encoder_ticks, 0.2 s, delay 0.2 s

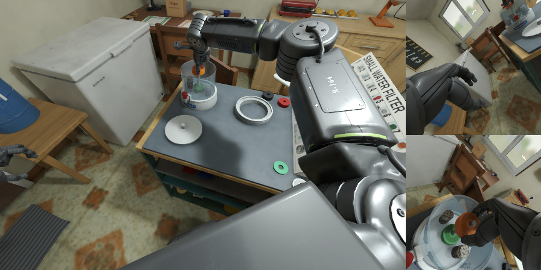R joints 103 30 -110 66 70 -64 68, 703 -240 178, 2 0 -100, 90 -43 2, 45, tips 13 10 104, 20 68 105, 5 67 105, -9 36 47, -18 35 43. L joints 105 100 -111 124 83 -32 2, 457 350 159, 28 -12 -95, -87 39 -31, 40, tips 13 -13 104, 20 -66 105, 5 -65 105, -8 -34 56, -18 -32 50. Torso joints 693. Base. Head -22 54. Camera 122 -26 534, 55 -22 -81, -37 -93 0
3215,2393,798,2794,2849,1317,2827,45,13,10,104,20,68,105,5,67,105,-9,36,47,-18,35,43,3247,3181,788,3460,2987,1688,2076,40,13,-13,104,20,-66,105,5,-65,105,-8,-34,56,-18,-32,50,693,0,0,2048,1801,2659

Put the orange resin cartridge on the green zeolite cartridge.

3170,2394,790,2797,2813,1351,2860,30,15,37,98,18,51,102,5,56,102,-9,37,47,-18,35,43,3247,3181,788,3460,2987,1688,2076,40,13,-13,104,20,-66,105,5,-66,106,-8,-34,55,-17,-32,50,693,0,0,2048,1801,2659
